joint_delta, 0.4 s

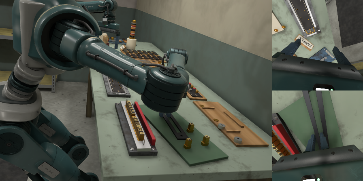R joints 74 60 -77 119 -97 93 -23, 393 -247 824, 0 0 -100, 98 -17 0, 17. L joints 93 85 -78 123 -81 103 -95, 335 369 929, -1 0 -100, -72 69 0, 110. Torso joints 289. Base. Camera -49 -905 1201, 40 84 -36, 92 -37 14

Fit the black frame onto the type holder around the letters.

R547525512502549532480540 L478307494527489472797448 B500500500
